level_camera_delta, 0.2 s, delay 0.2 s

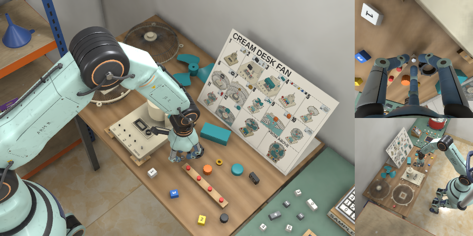R 18 1133 659, 0 100 0, 66 0 75, 23, tips 0 -19 146, 17 10 146, -17 10 146. Base. Camera 1168, 0 81 58, 100 0 0

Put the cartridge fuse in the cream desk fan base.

R500509500500500500501t500500500i500500500m500500500
